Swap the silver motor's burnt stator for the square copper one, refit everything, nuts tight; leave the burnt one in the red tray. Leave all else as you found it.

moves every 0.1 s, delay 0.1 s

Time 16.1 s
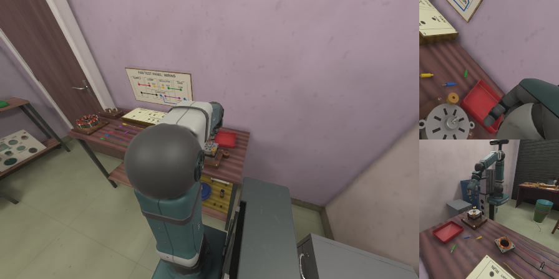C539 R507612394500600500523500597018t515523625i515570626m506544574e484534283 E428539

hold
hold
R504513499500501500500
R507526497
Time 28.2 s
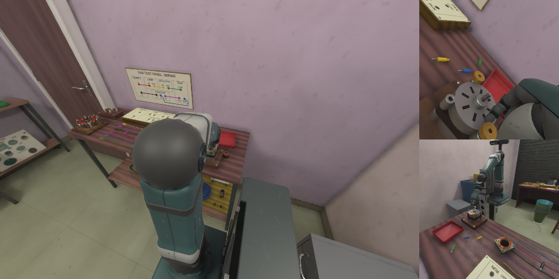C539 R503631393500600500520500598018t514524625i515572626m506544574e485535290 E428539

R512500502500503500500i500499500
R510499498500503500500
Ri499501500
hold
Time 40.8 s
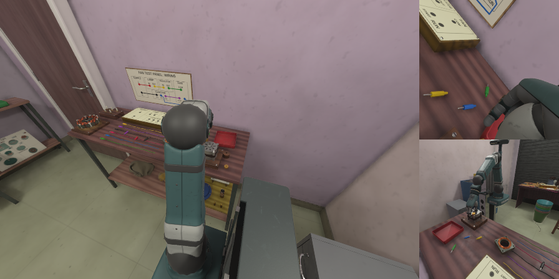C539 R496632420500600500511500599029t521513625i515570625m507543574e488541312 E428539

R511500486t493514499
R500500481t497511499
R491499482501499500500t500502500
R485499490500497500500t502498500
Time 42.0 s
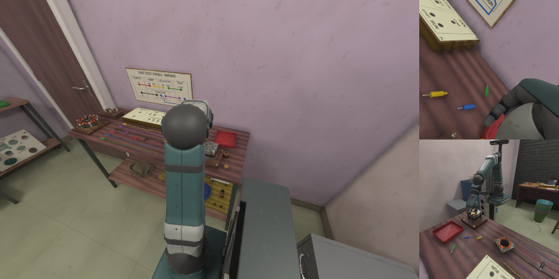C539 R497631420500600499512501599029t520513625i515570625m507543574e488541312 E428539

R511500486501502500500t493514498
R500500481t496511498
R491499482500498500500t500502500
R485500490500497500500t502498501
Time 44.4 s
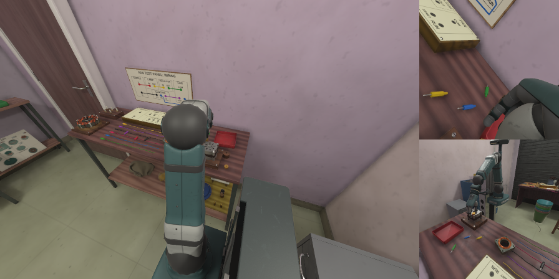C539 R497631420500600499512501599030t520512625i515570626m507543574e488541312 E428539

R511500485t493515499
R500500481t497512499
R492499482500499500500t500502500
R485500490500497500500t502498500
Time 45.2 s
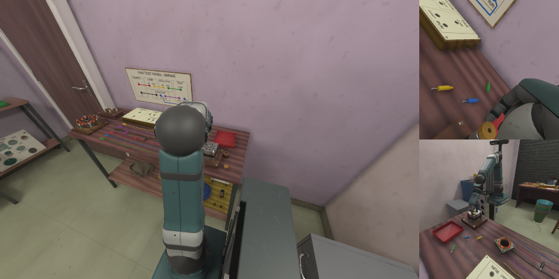C539 R492631415500600500509500600019t515523625i515571625m507543574e486539309 E428539

R508500518500501500500i500499500
R515499509501503500500
R519499502501504500500t497505499
R517500493501503500500t494510499
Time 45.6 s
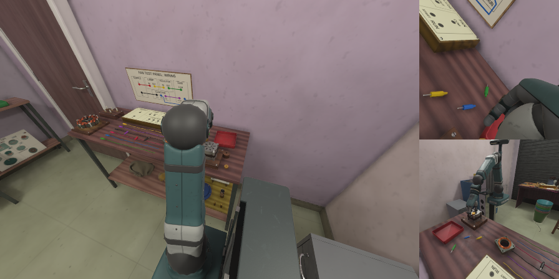C539 R496631420500600499512501599028t519513625i515570625m507543574e488541312 E428539

R510500487500502500500t496514499
R496500489500500500500t499509499
R487500497500497500500t501501500
R490500501
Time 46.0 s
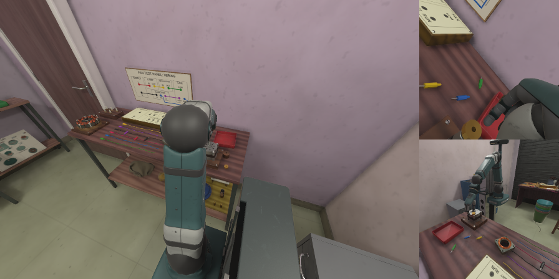C539 R497631416500600500513500599015t514526624i515570625m507543574e487539309 E428539

R496500501t502497500
Rt501498500
hold
R500500500t500504500i500496500
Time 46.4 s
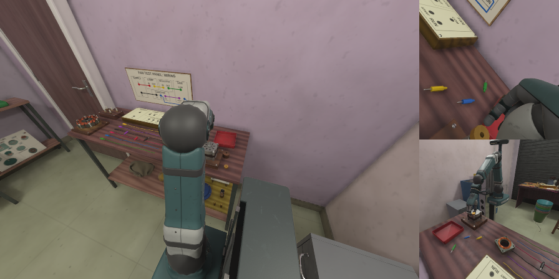C539 R495631417500600500511500599018t515523624i515570625m507543574e487539309 E428539

hold
Rt500504500i500496500
Rt500499500i500496500
Ri500496500
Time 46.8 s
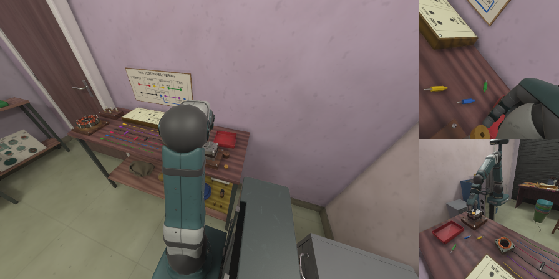C539 R495631416500600500511500599014t515525624i516565625m507543574e487539309 E428539

Ri500495500
Ri500495500
Ri500495500
Rt500505499i500497499
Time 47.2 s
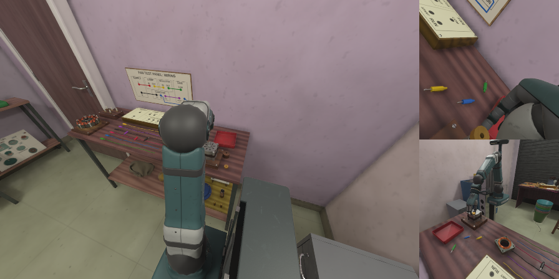C539 R495631417500600500511500599014t515524624i515561626m507543574e487539309 E428539

Rt501509499i501494498m500500497
R500499500t501509498
R500492500t500509499i501492498m500500497
R497484501500499500500t500509498m500500497
R486481503500497500500m500500497
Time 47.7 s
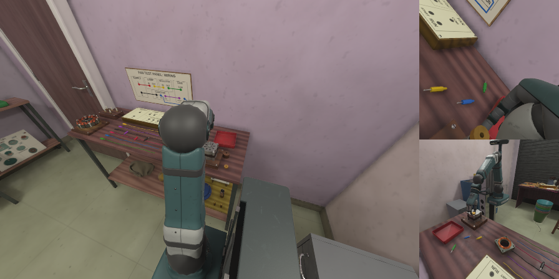C539 R495628417500600500511500599011t515526624i515561626m507544571e486539308 E428539

R474484507500495500500t501509498m500500497
R467499509500493500500i502491497m500500497
R465516509500493500500m500500497
R473532507500495500500m500500497
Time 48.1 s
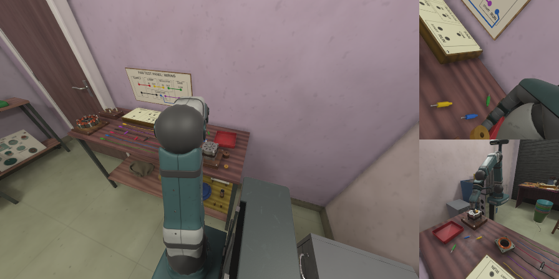C539 R484626420500600500503500600011t515526624i516561626m507544568e484540310 E428539

R483542504500497500500t501510498i501490497m500500497
R491544502t501511498i501489497m500500497
R495542501501499500500m500501498
R497537500
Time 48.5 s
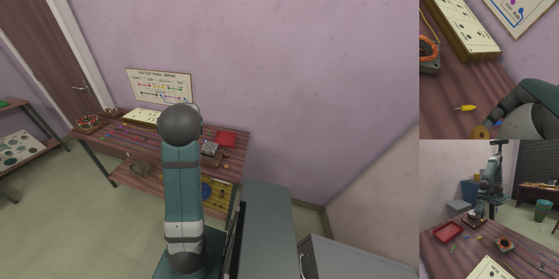C539 R478643422500600499499501600011t515526624i516561626m507544564e483544320 E428539

R499531499i502489496
R500523499
R500515500
R500508500
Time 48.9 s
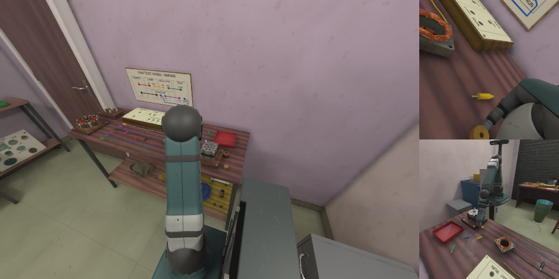C539 R477656422500600500498500600012t515526625i516561625m507545563e483547325 E428539

hold
hold
Rt501508498i501492498
Rt500503499i500497499
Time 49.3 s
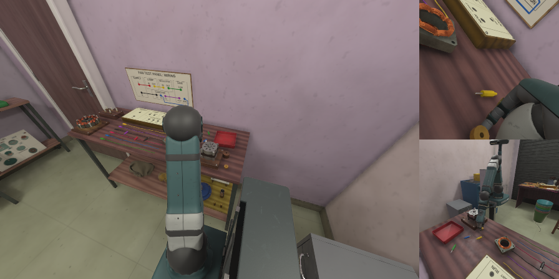C539 R477657422500600500498500600012t515526625i516561625m507545563e483547325 E428539

Rt500499500i500501500
Rt500497500i500503500
Rt500495500i500505500
Rt501494500i500509500m500500502
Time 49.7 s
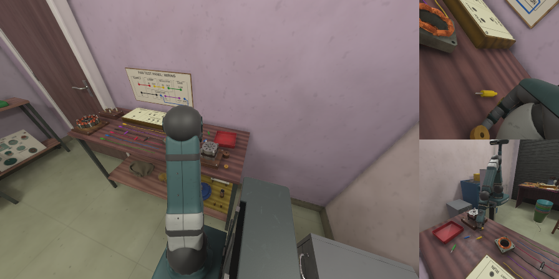C539 R477657422500600500498500600015t515524625i516563625m507545563e483548325 E428539

Rt500499500m500498507
Ri499504500m500498508
R500498500m499499507
R500488500t500502500m499501505
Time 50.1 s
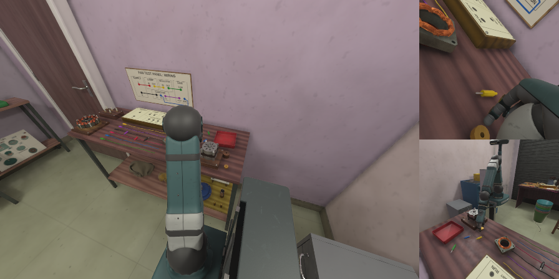C539 R477657421500600500498500600021t515521625i515571625m507543570e483547325 E428539

R500477500t500501500m500500502
R500465500m500501502
R500457500
R501453499
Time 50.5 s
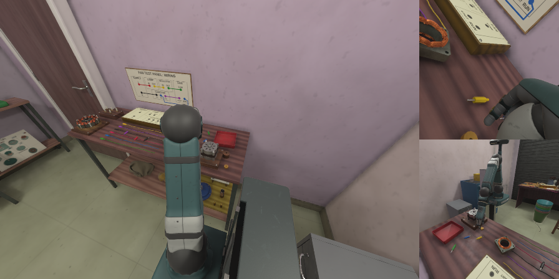C539 R477645422500600500498500600020t515523625i515571625m506543574e483543318 E428539

R504453497499501500500
R509455494500502500500
R516460489500503500500
R526472482500506500500
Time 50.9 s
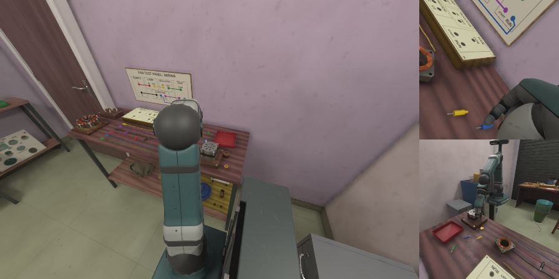C539 R480625419500600500500500600020t515523625i515571625m506544574e484539307 E428539

R534487477499508500500
R535496477499508500500
R532499480500507500500
R526500483500505499500
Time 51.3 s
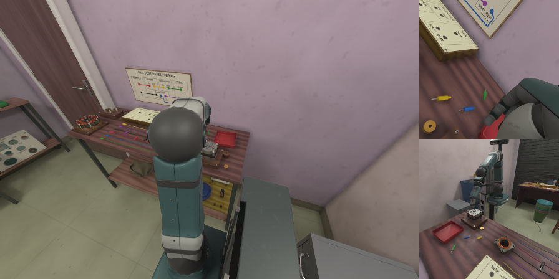C539 R493620410500600500511500599020t515523625i515571625m506544574e485536297 E428539

R520500487500504499500
R512500493
R505500498499501500500
hold
